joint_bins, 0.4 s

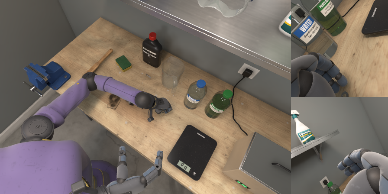R joints 127 18 -76 118 -135 78 -26, 458 78 412, 39 87 -30, 92 -36 14, 83, tips 17 -11 104, 26 92 107, 7 92 107. L joints 72 55 -59 101 47 -77 52, 604 333 31, 1 1 -100, -99 -17 -1, 19, tips 17 -23 106, 26 -57 107, 7 -57 107. Torso joints 269. Camera 462 3 891, 7 45 -89, 99 -17 -1

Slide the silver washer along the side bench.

128 128 128 128 128 128 128 255 128 128 128 128 128 128 128 128 128 126 126 127 124 126 132 127 59 128 128 128 128 128 128 128 128 128 128
